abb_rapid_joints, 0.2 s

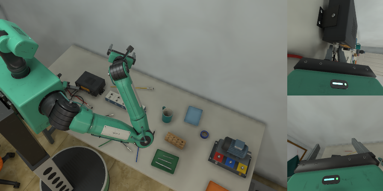R joints 45 38 -4 140 -113 85 41, 495 -180 1518, 71 64 -31, 54 -77 -34, 110. L joints -16 43 -29 87 -25 15 -60, 417 301 847, 70 -54 -48, 14 -55 82, 17. Torso joints 914. Base. Camera -118 -868 2388, 44 39 -81, 68 -73 2
T_ROB_R: MoveAbsJ [44.8,38.1,-4.4,139.9,-112.6,84.5,41.2], vmax, fine, tool0;
T_ROB_R: g_MoveTo 110.0;
T_ROB_L: MoveAbsJ [-16.2,43.1,-29.2,87.0,-25.2,14.7,-60.1], vmax, fine, tool0;
T_ROB_L: g_MoveTo 16.8;
Set_torso [913.9];
Set_base [0.0,0.0,0.0];

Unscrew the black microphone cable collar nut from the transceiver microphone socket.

T_ROB_R: MoveAbsJ [44.8,38.1,-4.5,140.0,-112.7,84.6,41.4], vmax, fine, tool0;
T_ROB_L: MoveAbsJ [-16.7,41.9,-27.7,85.5,-24.4,17.4,-60.1], vmax, fine, tool0;
T_ROB_L: g_MoveTo 9.8;
